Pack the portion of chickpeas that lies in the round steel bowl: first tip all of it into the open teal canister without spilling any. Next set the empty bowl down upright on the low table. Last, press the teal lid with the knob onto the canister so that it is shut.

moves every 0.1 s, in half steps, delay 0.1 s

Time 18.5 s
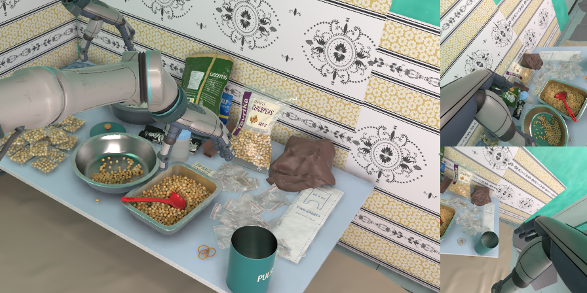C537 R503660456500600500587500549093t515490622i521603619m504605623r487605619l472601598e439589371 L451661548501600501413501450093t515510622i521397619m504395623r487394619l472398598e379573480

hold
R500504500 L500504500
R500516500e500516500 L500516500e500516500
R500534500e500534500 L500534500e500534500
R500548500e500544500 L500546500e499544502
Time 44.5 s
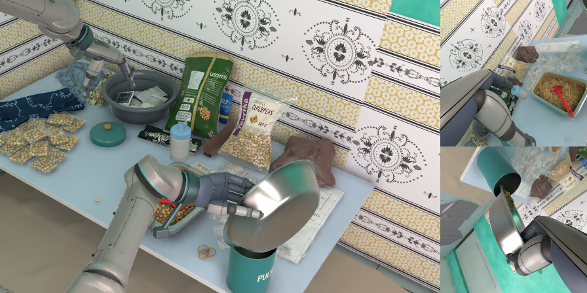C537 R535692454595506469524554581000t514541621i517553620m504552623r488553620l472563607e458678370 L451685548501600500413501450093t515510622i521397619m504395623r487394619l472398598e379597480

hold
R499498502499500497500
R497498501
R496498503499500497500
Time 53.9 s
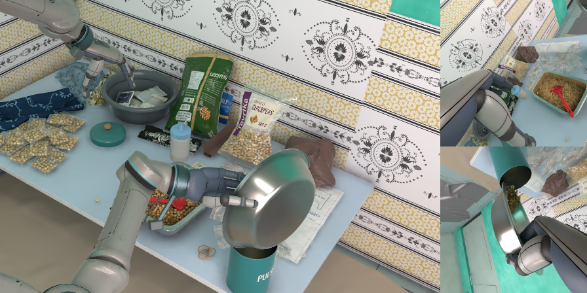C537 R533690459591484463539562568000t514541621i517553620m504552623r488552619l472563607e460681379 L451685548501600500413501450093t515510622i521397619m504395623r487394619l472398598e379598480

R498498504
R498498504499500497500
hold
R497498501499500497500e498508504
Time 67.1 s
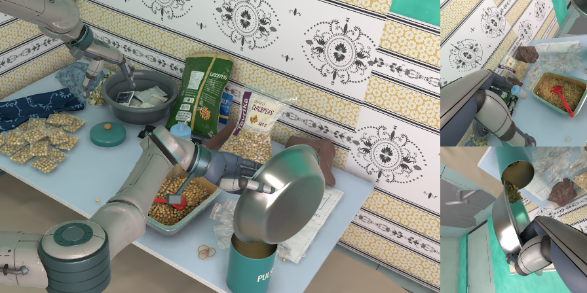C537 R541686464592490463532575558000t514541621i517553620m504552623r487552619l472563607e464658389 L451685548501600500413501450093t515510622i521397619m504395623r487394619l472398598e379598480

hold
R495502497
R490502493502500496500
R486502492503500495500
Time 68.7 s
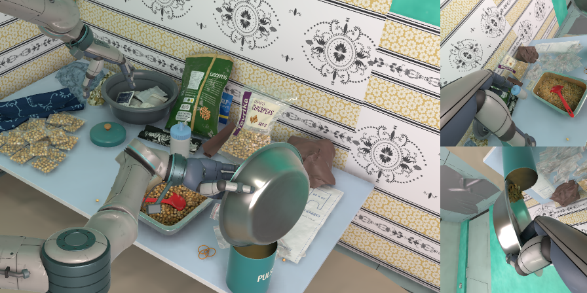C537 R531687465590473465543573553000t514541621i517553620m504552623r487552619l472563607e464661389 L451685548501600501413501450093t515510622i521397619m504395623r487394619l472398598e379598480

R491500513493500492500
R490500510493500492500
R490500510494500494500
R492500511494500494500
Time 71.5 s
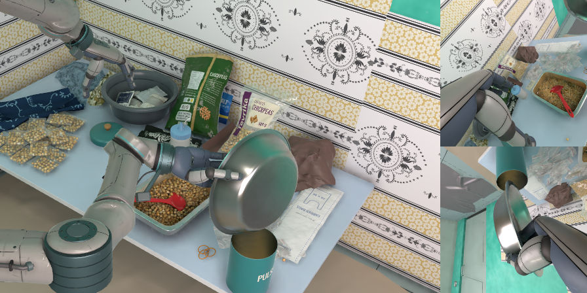C537 R525684471592478467538573557000t514542621i520555621m504553623r487552619l472563607e464660392 L451685548501600500413501450093t515510622i521397619m504395623r487394619l472398598e379598480

R486488509525494525500e499494481
R482492513525492525500e499496481
R478498515525492525500i501483493e499498486
R477500517525490525500e498498478
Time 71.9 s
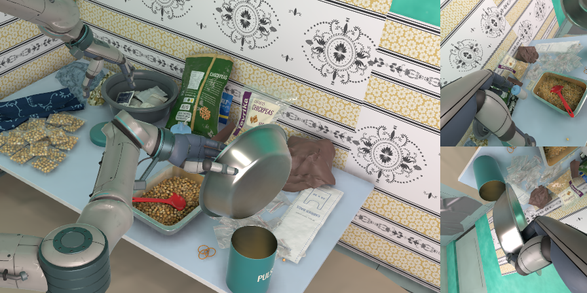C537 R522683474595499470523567570000t514542621i518555621m504553623r487553619l472563607e464659388 L451685548501600500413501450093t515510622i521397619m504395623r487394619l472398598e379597480

R477500517524488527500e498502478
R479502518522488526500i498489496r500496498
R475506521523488524500i498491496m502479487r500494498
R470508527526490523500
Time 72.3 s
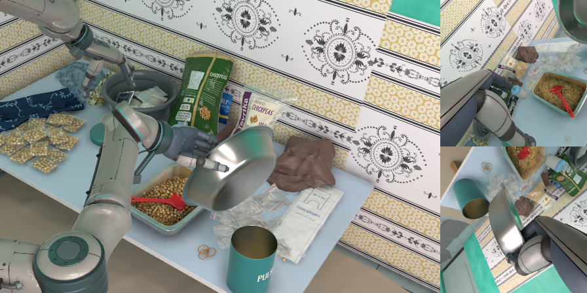C537 R516685479595526481502555584000t514542621i522555621m504554623r487554619l472563607e464659384 L451685548501600500413501450093t515510622i521397619m504395623r487394619l472398598e379597481

R465512531526492523500t504536476i499486495r501496498
R461516538527492526500
R457520542527492526500e502520505
R452524547527494526500i498488495e501524510
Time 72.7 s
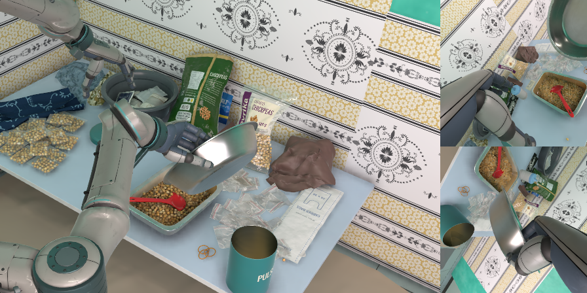C537 R509688486590543492490539592000t514542621i523555621m504554623r487555619l472563607e464660383 L451685548501600500413501450093t515510622i521397619m504395623r487394619l472398598e379597481

R450528550527496526500e501524510
R448532554527496526500e501524514
R444536556527496526500e500530516
R442540557526496528500e499536518
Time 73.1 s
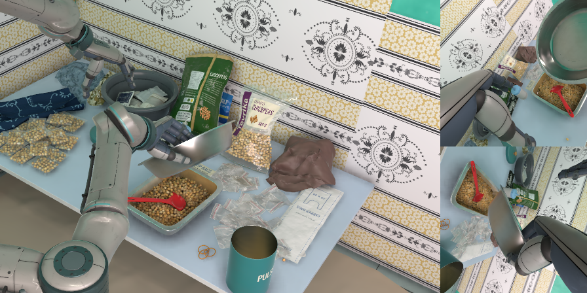C537 R498696498580560505481517597000t514542621i522555621m504554623r487555619l472563607e464665386 L451685548501600501413501450093t515510622i521397619m504395623r487394619l472398598e379598480

R439546558526494528500e498542521
R441548559527496526500e496544525
R440550561527496526500e493548526
R441554559526496528500e489554528
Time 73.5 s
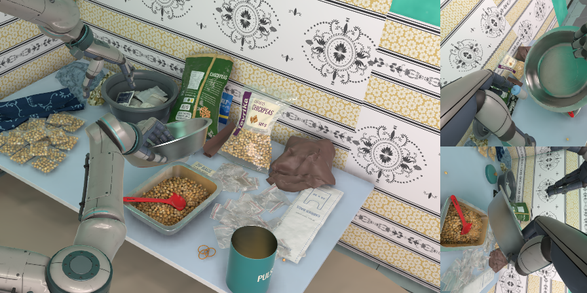C537 R484707511566573519477495597000t514542621i522555621m504554623r487555619l472563607e464674391 L451685548501600501413501450093t515510622i521397619m504395623r487394619l472398598e379597480

R441558559526496528500e485562528
R442560557527494526500t505536477m502478487e479566527
R442564557527494526500e473570529
R445566555525496525500e469570529
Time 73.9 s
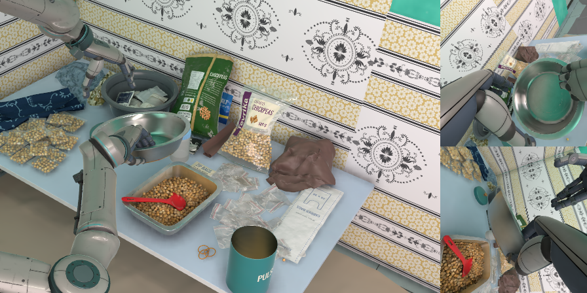C537 R471720525549580536477472593000t514542621i522555621m504554623r487555619l472563607e460686398 L451685548501600501413501450093t515510622i521397619m504395623r487394619l472398598e379598480

R446570553522496523500e462570532
R448572554513496514500e456566540
R449574552e452558547
R452584547503500499500e447556547
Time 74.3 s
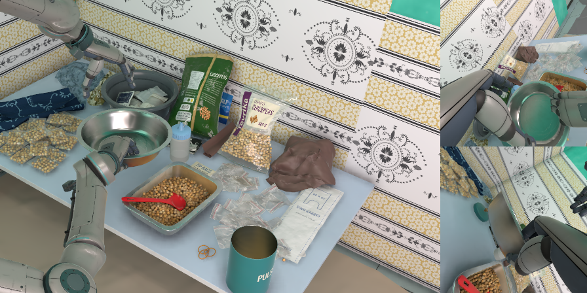C537 R459736537537581546480459589000t514542621i522555621m504553623r487554619l472563607e453700406 L451685548501600501413501450093t515510622i521397619m504395623r487394619l472398598e379597480

R461586538e448550538
R469586529t506536476m502478486e446550532
R479574518e447546522
R488562509e453536515
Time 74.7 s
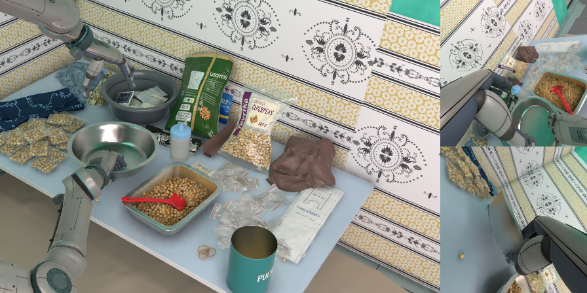C537 R451754544537581546479459589000t514542621i522555621m504553623r487554619l472563607e442711415 L451685548501600500413501450093t515510622i521397619m504395623r487394619l472398598e379597480

R493552505e459528512
R498544504e465524510
R499534502e473520508
R497524501e481512506
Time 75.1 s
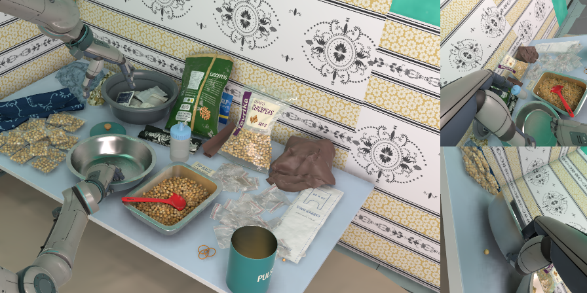C537 R450765546537580546479459589000t514542621i522555621m504553623r487554619l472563607e433717418 L451685548501600500413501450093t515510622i521397619m504395623r487394619l472398598e379597481

R498516499e486508504
R500508500i498487495m502478486e493504501
Re497502501
hold
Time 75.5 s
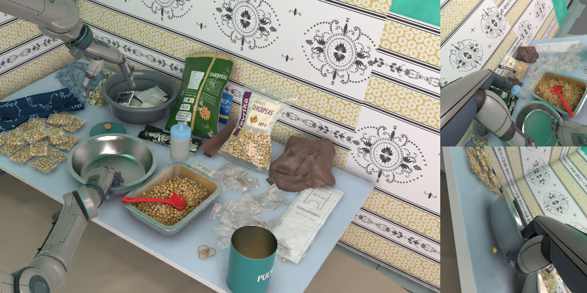C537 R449767546537580547479458588000t515542621i522556621m504553623r487553619l472563607e430719419 L451685547501600501413501450093t515510622i521397619m504395623r487394619l472398598e379597481

hold
Ri498485494m502478485r500498499
hold
hold
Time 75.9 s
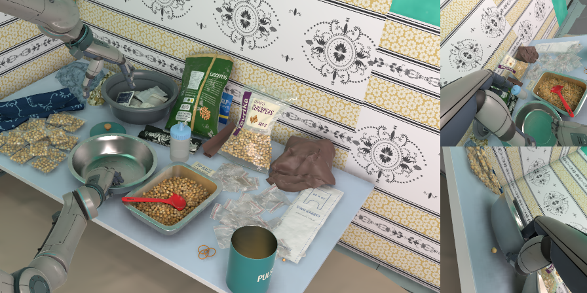C537 R449767546537580547479458588000t515542621i522556621m504553623r487553618l472563607e430719419 L451685548501600501413501450093t515510622i521397619m504395623r487394619l472398598e379597481

hold
hold
Rr501499500
hold
R501504498
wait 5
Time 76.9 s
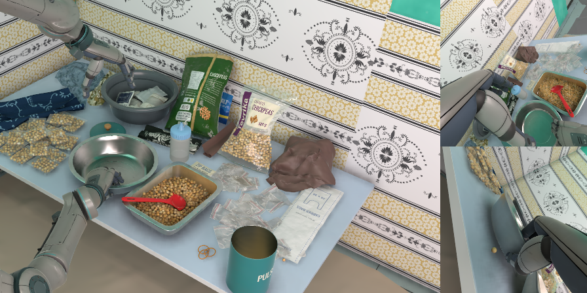C537 R449767546537580547479458588000t515542621i522556621m504553623r488553619l472563607e430719419 L451685548501600501413501450093t515510622i521397619m504395623r487394619l472398598e379597481

hold
hold
hold
Rt506535477i498484494m502477485
R501504498499500502500t505531482i498486495m502481489
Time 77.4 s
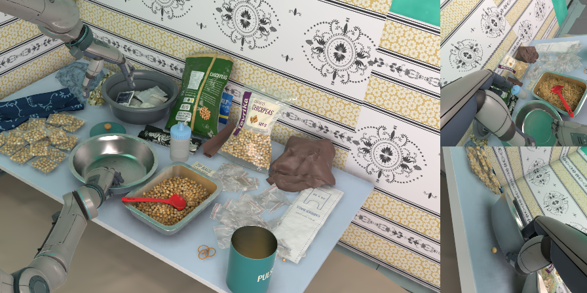C537 R449767546537580547479458588000t515542621i522556621m504553623r488553619l472563607e430719419 L451685548501600501413501450093t515510622i521397619m504395623r487394619l472398598e379597480

Rt502514494i499494498m501491496r500499500
Rt500499500i501501500m500501500r500501500l500501500
Rt500497500i501503501m500503500r500503500l500503500
Rt500496500i501504501m500504500r500505500l500505500
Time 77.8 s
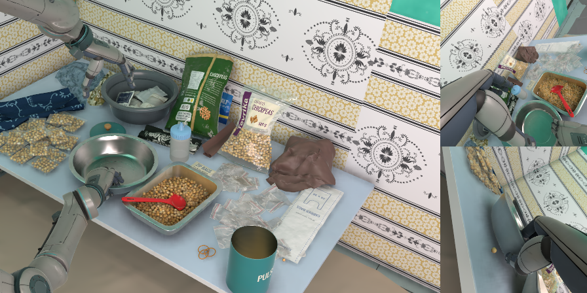C537 R449767546537580547479458588002t515540621i522558622m504555624r488554619l472564607e430719419 L451685548501600501413501450093t515510622i521397619m504395623r487394619l472398598e379597480

Rt500485500i500514501m500512500r500510500l500513500
Rt500481500i500518500m500522498r500514500l500514499
Rt500485500i499515500m500516499l501508500
Rt501488501i499505499m500508499r500511500l500503500
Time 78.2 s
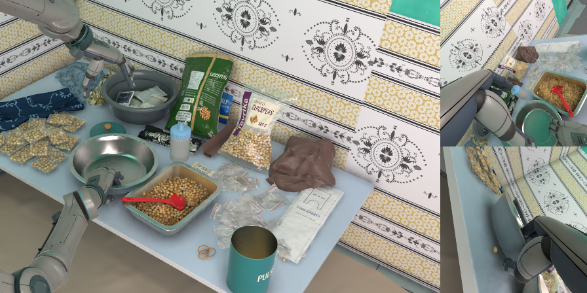C537 R449767546537580547479458588032t514527620i522575623m504574623r488568619l472577607e430719419 L451685548501600501413501450093t515510622i521397619m504395623r487394619l472398598e379597480

Rt501490501i499499500l500498500
Rt502490502l500499500
Rt502490502
R503506499t502490502l500499500
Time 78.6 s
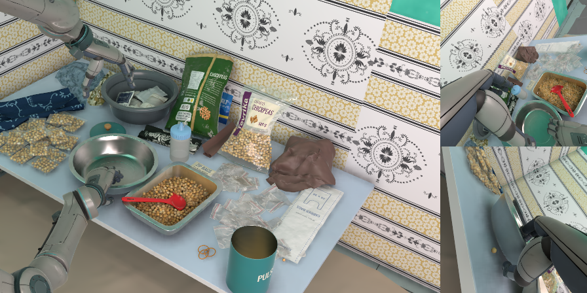C537 R449767546537580547479458588035t514524621i521574623m504575623r488574619l472576607e430719419 L451685548501600501413501450093t515510622i521397619m504395623r487394619l472398598e379597480

Rt502490502l500499500
Rt502490502
Rt502489502l501499500
R502506496t503488502i500501500r500501500l501500500 L501502503t500494500i500505502m500506500r500506500l500504502
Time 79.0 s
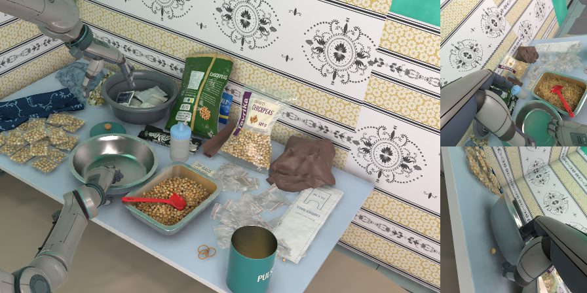C537 R449767546537580547479458588036t514523621i521574623m504575622r488574619l472575607e430718419 L451685547501600501413501450093t515510622i521397619m504395623r487394619l472398598e379597481

R502500492t503487502 L500508509t500488500i500511503m500512500r500512500l500508504
R504490484e499510481 L497518519500498500500i500511503m500512500r500512500e501498528
R504472472t503489502l500501500e497516464 L493532537500494500500t500489500i500510502m500512500r500511500l500505503e501498553
R503452461499502502500t502494501e498518453 L489542553500492500500t500488500i500510501m500512500r500511500l500506502
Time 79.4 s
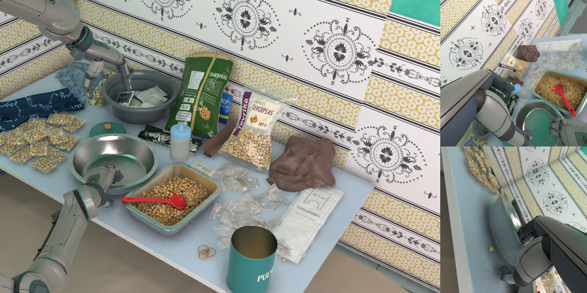C537 R449764543537580547479458588048t517512623i521575623m504575622r488575619l473575607e430720415 L451689552501600500414501448075t515498622i521408622m504408623r488408620l472406602e380597487

R507438454498506504500t499505500e495518450 L487552566500492500500t500489500i500512501m500512500r500511500l500507503
R508438452496512507500t498509499l499501500e491518454 L486558572500490500500t500492500i500514500m500512500r500511500l501507503
R510442453496520512500e486516463 L484562576500490500500t500494500i500506500m500505500r500509500l501506502
R510446453494528515500t499505499e482514474 L483562577502490501500t500495500i500504500m500505500r500505500l500509502
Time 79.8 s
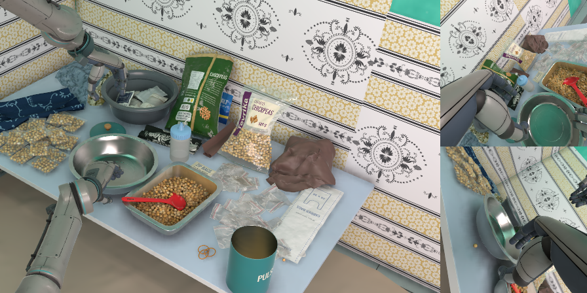C537 R450752534536583543487459590043t516517623i521575623m504575622r488575619l473576607e429723407 L448699565500600500418500443051t515487622i521422623m504421623r488420620l472413605e382599500

R511446449493530517500l500501500e476516480 L483562577502490501500t500495500i500502500r500503500l500504501
R514444444492532519500e477514483 L486562577500490500500t500501500i500504500l500506501
R517442439492532519500e502500479 L486562577501488498500t501486497i500512499m500507499
R519440435493530517500e533484472 L484560576503488499500t500498500i500501500m500501500l500501500
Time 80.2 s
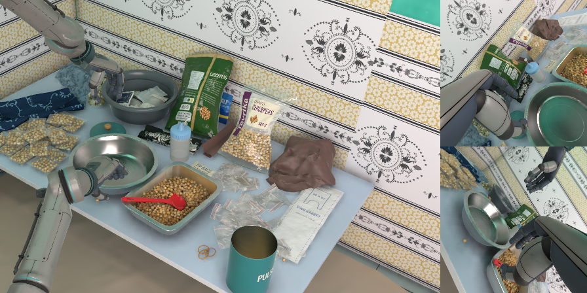C537 R453741522533589531512463592040t515520622i521575623m504575622r488575619l472578607e425726401 L445713582500600499422500437043t515483622i521425623m504425623r488424620l473421607e384607518

R521438432493530517500e551472469 L484560576502490501500t500494499i500502500m500502500l500501500
R522434426492530519500e559462466 L486560577500490500500t499504501i500494500m500497500l500502501
R521436423492528519500e561454463 L486560577500490500500
R523436419493528517500e564446457 L484560576500490500500i500497500l500501500
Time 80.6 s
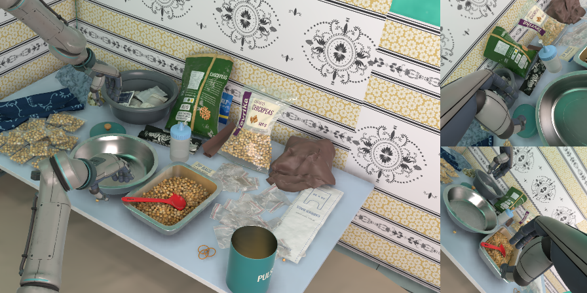C537 R457727506527594520536470589040t515520622i521575623m504575622r488575619l472578607e434721394 L442726598500600499427499431036t515478622i521427623m504426623r488424620l473423607e385618532

R526438419493528517500e566436454 L485554569503490499500
R526440419493526517500e563426450 L488546560503492499500l500499500
R527440417494526515500e558412443 L492532544501494498500
R526444419492524514500e549404438 L497518526
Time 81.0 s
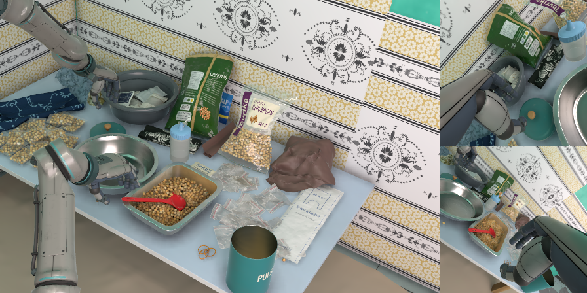C537 R462714488519597512556479580040t515520622i521575623m504575622r488575619l472578607e447708384 L439737612500600500432499427040t515480622i521425623m504425623r488424620l473423607e388632541

R527444417492524514500e537406436 L501508512500498500500
R528446415494524515500e521408432
R530446411494524515500e508408427
R529448413494522515500e495412429
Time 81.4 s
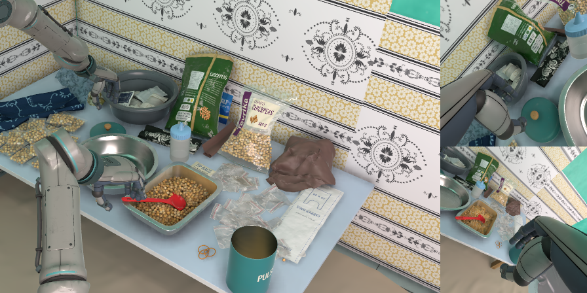C537 R469702468510599504572490568040t515520622i521575623m504575622r488575619l472578607e455684365 L439739615500600499433499426040t515480622i521425623m504425623r488424620l473423607e389635542

R528454419492520514500e488422434
R525460429493518512500e483440448
R519470449497514510500
R513482468497510505500
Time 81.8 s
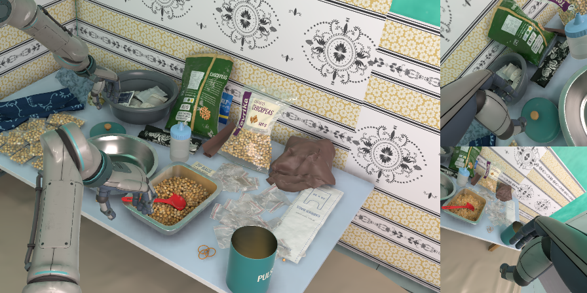C537 R473693454502600500581498559040t515520622i521575623m504575622r488575619l472578607e452673355 L439739615500600499433500426040t515480622i521425623m504425623r488424620l473423607e389635542

hold
R502498496
R501500498500500500500
hold
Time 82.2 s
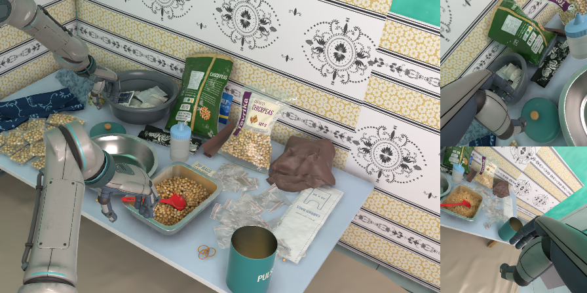C537 R474692451500600499582500557040t515520622i521575623m504575622r488575619l472578607e451670353 L439739615500600499433499426040t515480622i521425623m504425623r488424620l473423607e389635542

hold
L500512500
L501526498
L499542497501500498500
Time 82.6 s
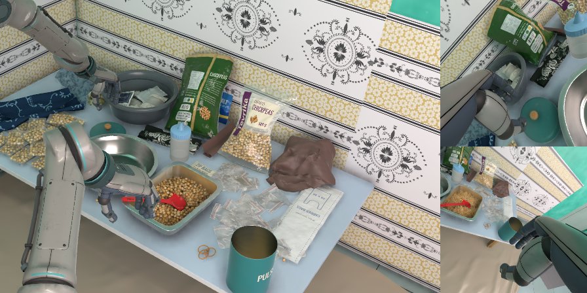C537 R474692451500600500582500557040t515520622i521575623m504575622r488575619l472578607e451670353 L439742615500600499433499426040t515480622i521425623m504425623r488424620l473423607e388637543

L502554496
L499560497
L501556498502500501500
R500500500 L500548500
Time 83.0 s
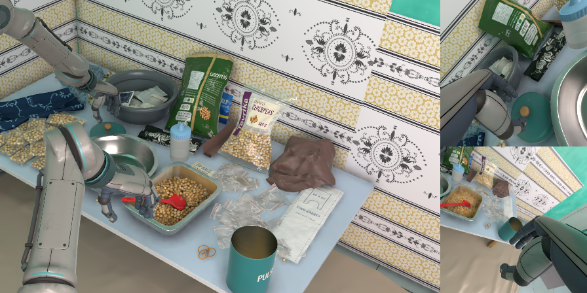C537 R474692451500600500582500557040t515520622i521575623m504575622r488575619l472578607e451670353 L439752614500600500433500426040t515480622i521425623m504425623r488424620l473423607e385643548

L500540500
L500528500
L500516500
hold
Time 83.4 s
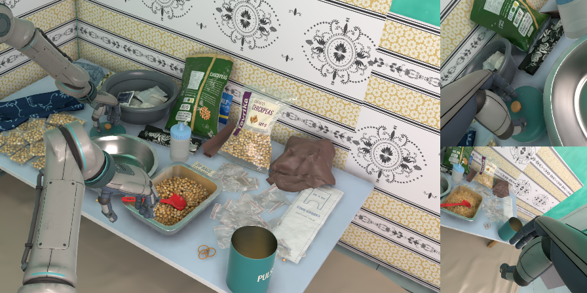C537 R474692451500600500582500557040t515520622i521575623m504575622r488575619l472578607e451670353 L439760614500600500433500426040t515480622i521425623m504425623r488424620l473423607e384650551

hold
hold
Lt500495500i500504500m500504500r500506500l500506501
hold
Lt500495500i500504500m500504500r500506500
